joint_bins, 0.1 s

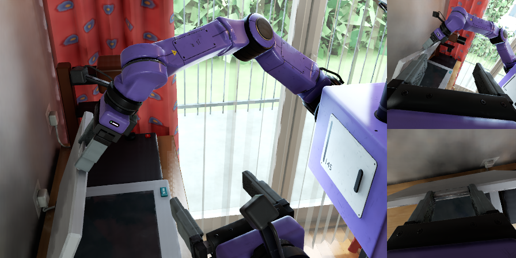R joints 132 2 56 58 93 77 27, 679 -19 321, 59 0 -81, 1 -100 0, 70. L joints 154 81 47 100 16 -71 138, 483 261 425, 27 -96 -7, -96 -27 9, 94. Torso joints 779. Camera 573 640 770, -14 -84 -53, -99 16 1

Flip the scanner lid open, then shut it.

132 134 129 148 128 128 138 162 128 128 128 128 128 128 128 255 128
